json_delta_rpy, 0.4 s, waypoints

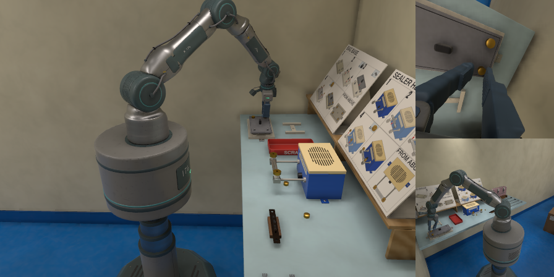R 409 553 62, -5 26 -96, -17 95 26, 23. Base. Camera 527 -956 644, -24 87 -43, 97 25 -5

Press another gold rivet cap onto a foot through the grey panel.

{"arm": {"position": {"x": 10.6, "y": -156.8, "z": 42.5}, "rotation": {"roll": -0.1, "pitch": 0.0, "yaw": 19.2}}, "base": {"forward": 0.0, "left": -0.2, "turn_left": 0.0}}
